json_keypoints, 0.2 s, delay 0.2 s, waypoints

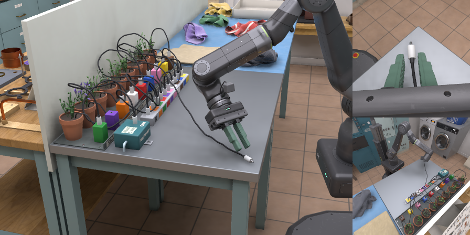R 464 226 38, -46 61 -64, 80 60 0, 20. Base. Camera 535 1300 640, 9 -90 -43, -100 -9 -3
{"arm": {"points": [518.6, 152.6, 115.3, 447.7, 214.2, 38.0, 479.5, 238.0, 37.9]}, "base": [0.0, 0.0, 0.000]}

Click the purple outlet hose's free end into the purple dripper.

{"arm": {"points": [507.4, 167.5, 97.6, 437.2, 229.7, 20.1, 469.2, 253.1, 20.1]}, "base": [0.2, 0.4, 0.000]}
